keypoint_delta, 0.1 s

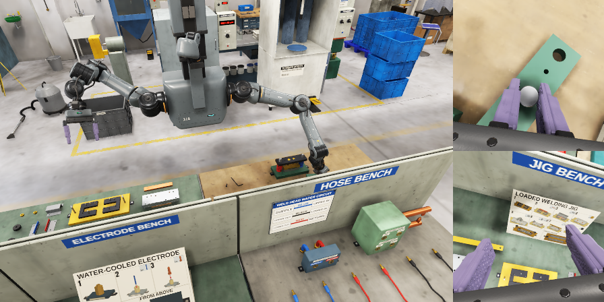R -620 628 892, 13 81 -58, -79 -26 -55, 94. L 591 1184 1234, 46 83 31, 56 0 -83, 24. Base. Camera 2072, -2 62 78, 100 3 0

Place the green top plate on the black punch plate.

R500500500 L499478504490500511519500472 B500500500
